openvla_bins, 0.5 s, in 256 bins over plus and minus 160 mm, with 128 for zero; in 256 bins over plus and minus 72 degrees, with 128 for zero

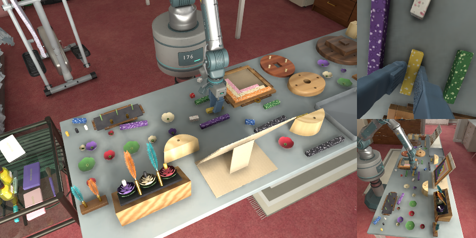R 158 -56 1201, 5 69 72, -36 -66 66, 18. Base. Camera 860, -5 -68 -73

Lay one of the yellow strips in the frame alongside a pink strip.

160 71 130 131 160 161 35 128 128 128
